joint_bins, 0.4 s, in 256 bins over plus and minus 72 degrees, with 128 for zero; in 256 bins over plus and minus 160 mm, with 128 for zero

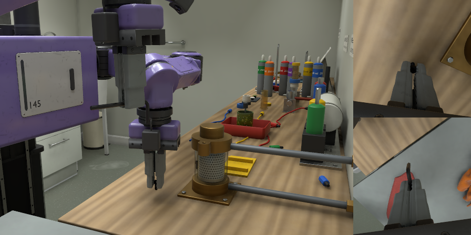R joints 107 42 99 83 -23 -143 -153, 538 -222 239, 1 2 -100, 96 -29 1, 4. L joints 88 11 92 88 -56 -112 45, 464 -49 38, 0 0 -100, 93 37 0, 8. Torso joints 682. Base. Camera 833 -613 323, -48 85 -22, 87 50 0

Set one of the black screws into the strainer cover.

128 128 128 128 128 128 128 1 145 126 134 117 152 112 131 0 127 128 128 128
